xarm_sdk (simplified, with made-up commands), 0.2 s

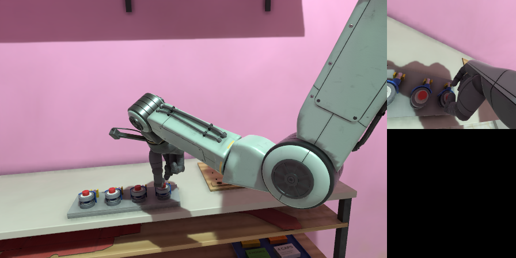R 410 -453 52, 2 0 -100, -37 -93 -1, 11, tips 21 36 125, 23 80 131, 8 52 89, -13 49 79. Base. Camera 385 254 378, -9 -97 -23, -99 10 -4
arm.set_servo_cartesian([410.3, -453.2, 51.7, -179.6, -0.8, -21.6])
arm.set_gripper_position(78)
arm.move_thumb(21.2, 36.3, 125.3)
arm.move_index(23.1, 79.7, 130.9)
arm.move_middle(7.7, 52.3, 89.3)
arm.move_ring(-13.3, 48.5, 79.5)
base.move(0.0, 0.0, 0.0)

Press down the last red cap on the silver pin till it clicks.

arm.set_servo_cartesian([408.1, -454.2, 43.3, -180.2, 0.1, -21.7])
arm.set_gripper_position(145)
arm.move_thumb(24.2, 26.7, 134.4)
arm.move_index(23.0, 79.3, 130.8)
arm.move_middle(7.6, 52.4, 89.6)
arm.move_ring(-13.3, 48.6, 79.2)
